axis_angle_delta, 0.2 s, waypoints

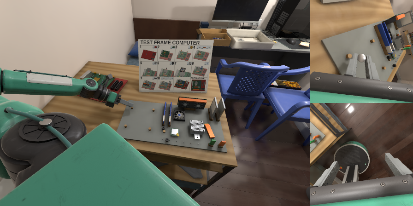R 442 -235 283, 0 0 -100, 0 -100 0, 110. L 389 453 57, 57 -56 -61, -17 -80 57, 19. Base. Head 40 47. Camera 114 52 575, 52 44 -73, 64 -77 0

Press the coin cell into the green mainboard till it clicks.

right position: -0.1 0.0 0.0; rotation: 0.57 -0.80 0.18 0.1
left position: -0.4 -0.6 0.2; rotation: -0.63 0.51 0.59 22.8; gripper: 1.7
base: 0.0 0.0 0.0
head: -0.2 0.0
